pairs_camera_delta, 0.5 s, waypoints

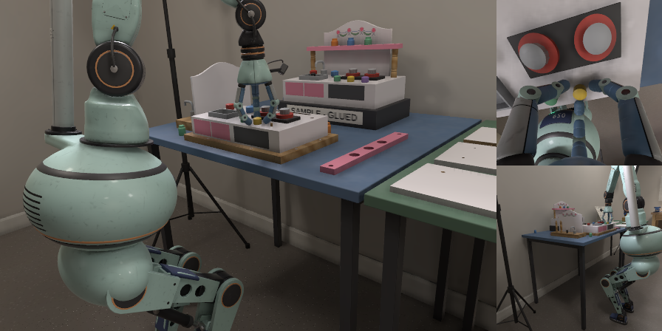R 24 -124 999, 8 94 33, 0 33 -94, 34, tips 0 -25 147, 22 13 146, -22 13 147. Base. Camera 1060, -7 -94 -32

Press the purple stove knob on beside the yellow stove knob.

position x=-11 y=-112 z=+95 rotation rx=-2.2 ry=-24.3 rz=-8.2 grip=+1 thumb thumb_x=+0 thumb_y=+0 thumb_z=+0 index index_x=+0 index_y=+0 index_z=+0 middle middle_x=+0 middle_y=+0 middle_z=+0
